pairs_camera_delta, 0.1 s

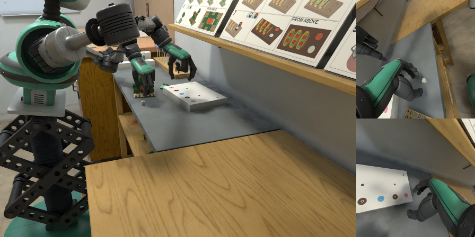R 13 -166 1153, 2 92 40, 98 6 -19, 53, tips 15 13 124, 24 81 126, 6 81 125, -10 40 66, -21 39 59. L -149 -115 1224, 1 91 40, -69 -29 67, 36, tips 15 -22 124, 24 -73 126, 6 -73 125, -10 -41 65, -22 -39 59. Base. Camera 1267, -1 -91 -40

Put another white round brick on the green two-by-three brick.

R: position x=+0 y=+0 z=+0 grip=+1 thumb thumb_x=+0 thumb_y=-1 thumb_z=+0 index index_x=+0 index_y=+0 index_z=+0 middle middle_x=+0 middle_y=+0 middle_z=+0 ring ring_x=+0 ring_y=+0 ring_z=+0 little little_x=+0 little_y=+0 little_z=-1 | L: position x=+0 y=+12 z=+2 rotation rx=-0.2 ry=+0.1 rz=-0.2 thumb thumb_x=+0 thumb_y=+0 thumb_z=+0 index index_x=+0 index_y=+0 index_z=+0 middle middle_x=+0 middle_y=+0 middle_z=+0 ring ring_x=+0 ring_y=+0 ring_z=+0 little little_x=+0 little_y=+0 little_z=+0 | base forward=+0 left=+0 turn_left=+0.0
